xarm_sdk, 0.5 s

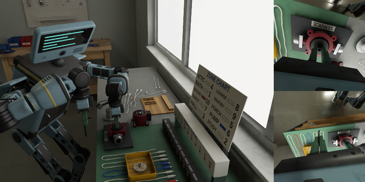R 468 -274 225, -1 0 -100, -57 82 0, 4. L 502 -47 79, 1 -1 -100, -49 87 -1, 14. Base. Camera 997 -986 737, -33 85 -40, 94 35 -4
right.set_servo_cartesian([467.6, -273.8, 224.7, 179.9, -0.3, -144.9])
right.set_gripper_position(34)
left.set_servo_cartesian([502.1, -47.0, 78.7, -179.5, 0.2, -150.8])
left.set_gripper_position(111)
base.move(0.0, 0.0, 0.0)

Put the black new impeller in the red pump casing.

right.set_servo_cartesian([467.6, -273.7, 225.1, 179.9, -0.3, -144.9])
right.set_gripper_position(2)
left.set_servo_cartesian([502.3, -46.4, 62.9, -179.5, 0.2, -150.8])
left.set_gripper_position(73)
base.move(0.0, -0.1, 0.0)
